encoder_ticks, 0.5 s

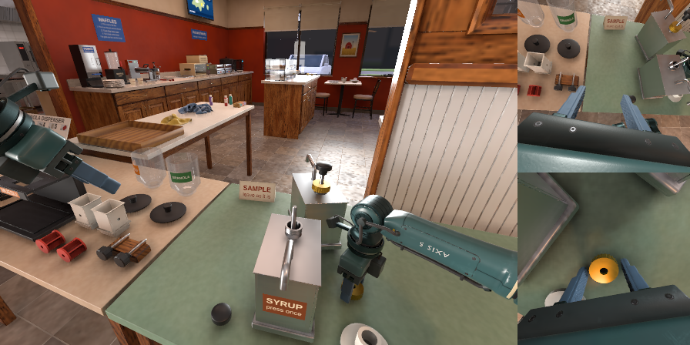R joints 74 27 -82 80 -104 89 -4, 522 -128 16, -1 0 -100, 83 -56 -1, 60. L joints 103 89 -67 123 -81 85 20, 399 348 314, 57 -19 -80, -30 -95 1, 64. Torso joints 278. Base. Head 11 26. Camera 119 18 497, 88 17 -44, 19 -98 0
2891,2355,1117,2958,867,3058,2006,60,3224,3059,1285,3449,1128,3013,2276,64,278,0,0,2048,2175,2348

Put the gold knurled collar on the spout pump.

2891,2355,1116,2957,867,3057,2006,17,3224,3059,1285,3449,1128,3013,2276,64,278,0,0,2048,2175,2348
